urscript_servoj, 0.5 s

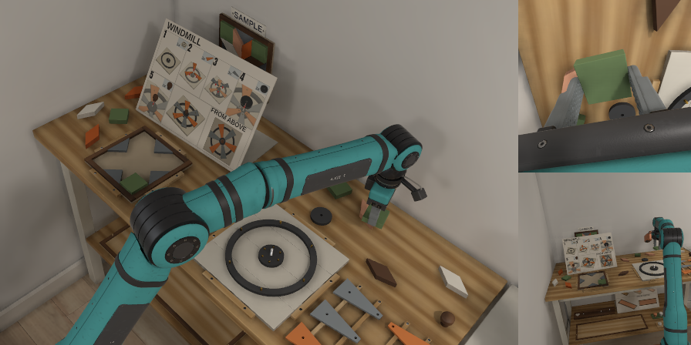R joints 6 27 70 0 83 -122, 922 -95 97, 0 0 -100, -90 -43 0, 53. Camera 74 -638 1176, 45 54 -71, 81 -59 7
servoj([0.1096, 0.4743, 1.2189, -0.0020, 1.4400, -2.1261])
rq_move(132)

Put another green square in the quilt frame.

servoj([-0.0721, 0.3078, 1.4681, 0.0008, 1.3607, -1.8663])
rq_move(145)
